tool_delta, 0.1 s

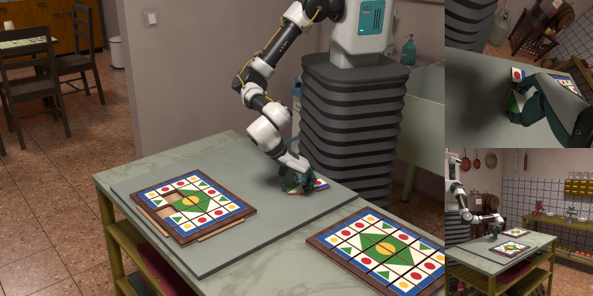R 200 719 1165, 0 100 0, 100 0 0, 49, tips 15 14 125, 24 77 126, 6 77 125, -10 40 66, -22 39 60. Base. Camera 751, -1 45 90, 100 3 0

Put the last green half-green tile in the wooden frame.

R500500500500500500484t501510499i499493499m500497499r500500497l501500497 B500500500
